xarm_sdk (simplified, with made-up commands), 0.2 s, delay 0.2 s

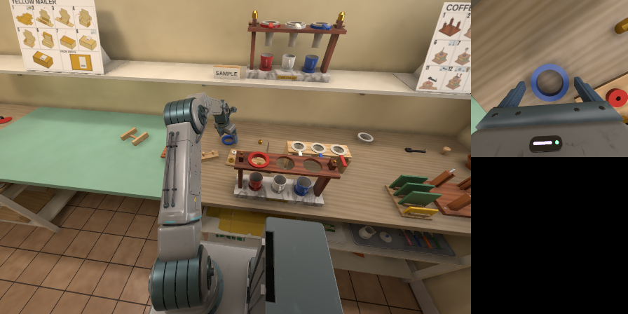R 68 -694 891, -14 -22 -96, -86 50 1, 99. Base. Head -83 46. Camera -67 69 1532, 8 -69 -72, -99 -12 0
arm.set_servo_cartesian([68.1, -694.2, 891.5, 179.6, -15.2, -120.1])
arm.set_gripper_position(762)
base.move(0.0, 0.0, 0.0)
head.move(-83.0, 45.8)

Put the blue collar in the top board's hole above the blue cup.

arm.set_servo_cartesian([67.8, -695.1, 887.4, 179.7, -15.3, -120.1])
base.move(-0.1, 0.0, 0.0)
